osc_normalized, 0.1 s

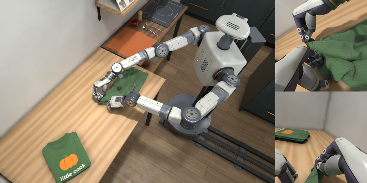R 830 111 871, 24 62 -75, 88 19 44, 0, tips 14 41 124, 20 47 125, 3 50 126, -13 47 121, -28 49 109. L 716 156 828, -2 -9 -100, -90 43 -2, 44, tips 15 -18 124, 21 -76 125, 4 -76 125, -12 -77 121, -28 -79 109. Base. Camera 754 777 1917, -14 -54 -83, -99 16 7

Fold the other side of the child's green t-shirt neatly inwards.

[0.000, 0.000, 0.000, 0.000, 0.000, 0.000, 1.00, 0.000, 0.000, 0.000, 0.000, 0.000, 0.000, 0.000, 0.000, 0.000, 0.000, 0.000, 0.000, 0.000, 0.000, 0.000, 0.000, 0.000, 0.000, 0.000, 0.000, 0.000, 0.09, 0.000, 0.000, 0.000, 0.000, 0.000, 0.000, 0.000, 0.000, 0.000, 0.000, 0.000, 0.000, 0.000, 0.000, 0.000, 0.000, 0.000, 0.000]
